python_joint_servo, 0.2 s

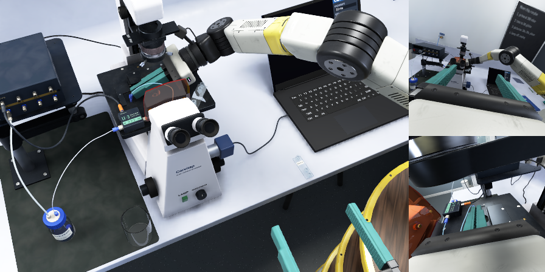R joints -10 63 -38 68 111 63 62, 904 -93 995, 66 65 -36, 70 -71 0, 2. L joints 47 -2 -5 135 71 91 41, 427 216 1213, 60 -79 -9, -80 -61 4, 110. Camera 492 512 1791, 21 -55 -81, -93 -36 0
right.servo_j([-0.169, 1.092, -0.667, 1.194, 1.933, 1.104, 1.088])
right.gripper.move(0.002)
left.servo_j([0.825, -0.035, -0.087, 2.357, 1.239, 1.596, 0.724])
left.gripper.move(0.110)

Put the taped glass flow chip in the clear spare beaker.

right.servo_j([-0.175, 1.090, -0.677, 1.187, 1.910, 1.097, 1.115])
right.gripper.move(0.006)
